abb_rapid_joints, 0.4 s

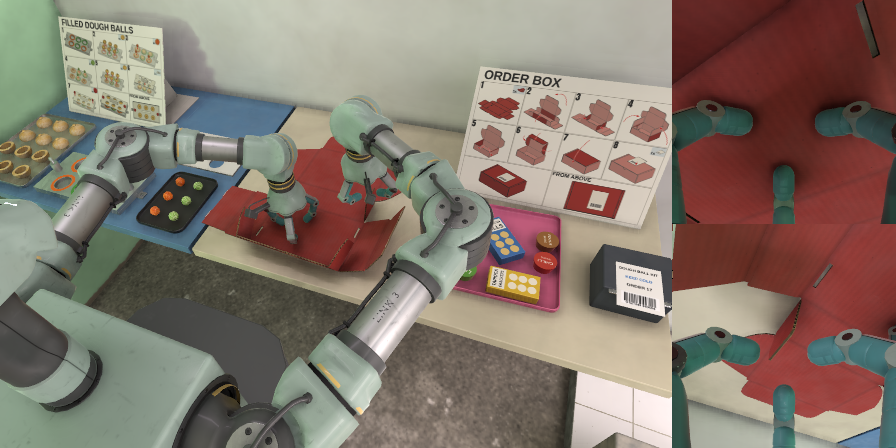R joints 100 26 -94 82 118 -99 -1, 616 -132 915, 24 2 -97, 4 100 3, 40, tips 0 -28 132, 24 14 132, -24 14 133. L joints 96 14 -107 81 125 -90 -2, 544 38 805, 1 -2 -100, 7 100 -2, 53, tips 0 34 134, 30 -17 135, -31 -18 135. Torso joints 249. Base. Camera -16 -370 1593, 58 30 -76, 37 -92 -8
T_ROB_R: MoveAbsJ [100.0,25.9,-94.2,81.6,118.5,-99.5,-1.0], vmax, fine, tool0;
T_ROB_R: g_MoveTo 40.0;
T_ROB_R: Set_thumb [0.0,-28.3,132.3];
T_ROB_R: Set_index [24.1,14.0,132.4];
T_ROB_R: Set_middle [-24.1,13.9,132.7];
T_ROB_L: MoveAbsJ [96.0,13.5,-106.6,80.5,124.8,-89.5,-2.3], vmax, fine, tool0;
T_ROB_L: g_MoveTo 53.1;
T_ROB_L: Set_thumb [0.0,33.9,134.2];
T_ROB_L: Set_index [29.8,-16.9,134.7];
T_ROB_L: Set_middle [-30.6,-17.9,135.1];
Set_torso [249.2];
Set_base [0.0,0.0,0.0];

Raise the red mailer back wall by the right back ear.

T_ROB_R: MoveAbsJ [98.0,21.7,-94.7,77.2,114.0,-98.0,-1.3], vmax, fine, tool0;
T_ROB_R: g_MoveTo 40.4;
T_ROB_R: Set_thumb [0.0,-28.3,132.4];
T_ROB_R: Set_index [23.7,13.5,132.4];
T_ROB_R: Set_middle [-23.8,13.4,132.7];
T_ROB_L: MoveAbsJ [93.8,13.0,-107.5,79.6,123.1,-88.6,-2.6], vmax, fine, tool0;
T_ROB_L: g_MoveTo 67.8;
T_ROB_L: Set_thumb [0.0,37.6,137.0];
T_ROB_L: Set_index [39.8,-29.2,140.8];
T_ROB_L: Set_middle [-33.6,-18.3,139.1];
Set_torso [248.4];
Set_base [-0.1,0.0,0.0];
